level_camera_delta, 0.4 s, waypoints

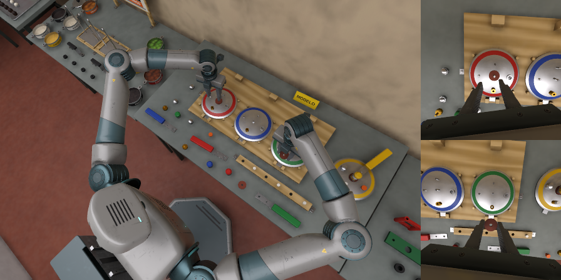R 190 966 311, 0 100 -1, 73 0 -68, 37. L -106 1015 644, 0 100 0, 89 0 -45, 47. Base. Camera 1961, -11 92 37, 99 12 0

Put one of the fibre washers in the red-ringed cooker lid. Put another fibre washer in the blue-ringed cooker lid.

R430523632501500500490 L388495469500439500500 B500500500
